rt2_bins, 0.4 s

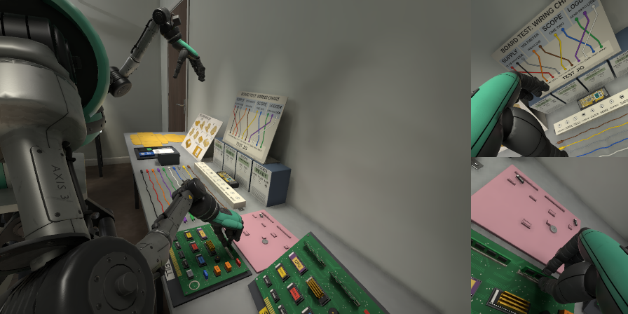R 387 -189 42, 9 -3 -100, 99 -14 9, 0, tips 15 40 124, 16 53 126, 7 45 63, -10 42 56, -22 42 50. L 450 264 498, 0 0 -100, -100 0 0, 96, tips 15 12 123, 21 -106 124, 4 -106 125, -13 -107 122, -28 -104 102. Base. Camera 79 -610 478, 56 77 -31, 82 -57 9

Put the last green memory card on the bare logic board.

0 129 126 121 127 127 123 255 128 128 128 128 128 128 128 128 128 128 128 128 128 128 128 128 128 128 128 128 128 0 128 128 128 128 128 128 128 128 128 128 128 128 128 128 128 128 128 128
